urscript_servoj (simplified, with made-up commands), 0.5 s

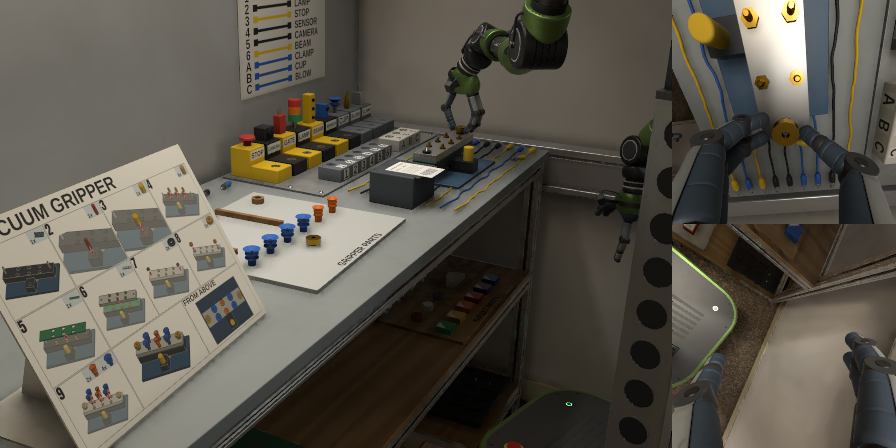R joints 14 -34 74 14 -48 16, 147 -236 720, 44 -24 -87, 64 -60 49, 126, tips 0 -75 146, 12 74 147, -12 74 147. L joints -40 18 72 -29 -62 -131, 527 -95 957, -1 0 -100, 100 3 -1, 32, tips 0 25 146, 12 -24 147, -12 -24 147. Torso joints 823. Base. Camera -655 1587 1440, 65 -67 -35, -71 -70 1
right: servoj([0.2390, -0.5952, 1.2992, 0.2374, -0.8384, 0.2709])
right: rq_move(0)
right: set_thumb([0.000, -0.075, 0.146])
right: set_index([0.012, 0.074, 0.147])
right: set_middle([-0.012, 0.074, 0.147])
left: servoj([-0.6986, 0.3118, 1.2585, -0.4998, -1.0768, -2.2809])
left: rq_move(189)
left: set_thumb([0.000, 0.025, 0.146])
left: set_index([0.012, -0.024, 0.147])
left: set_middle([-0.012, -0.024, 0.147])
set_torso([0.823])
set_base([0.000, 0.000, 0.0000])

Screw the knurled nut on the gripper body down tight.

left: servoj([-0.7338, 0.5907, 0.8172, -0.6391, -1.6971, -1.1510])
left: rq_move(190)
left: set_index([0.012, -0.024, 0.146])
set_base([0.000, 0.000, -0.0002])
